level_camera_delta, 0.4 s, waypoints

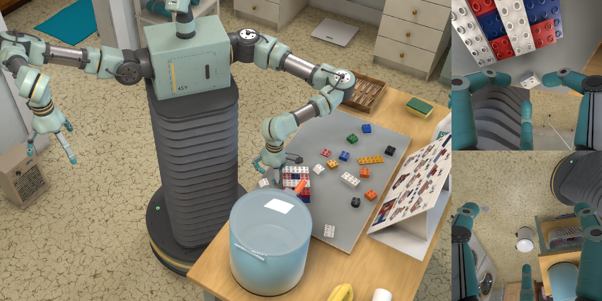R -526 1087 1048, 0 100 0, 96 0 28, 142, tips 0 -82 147, 71 41 147, -71 41 147. L 146 1356 1155, 0 100 2, 17 2 -99, 48, tips 0 32 132, 28 -16 132, -28 -16 132. Base. Camera 1426, -1 73 69, 100 1 0

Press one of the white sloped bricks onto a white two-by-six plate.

R500500500500500500500 L485509504498539500501t500501500i500500500m500500500 B500500500
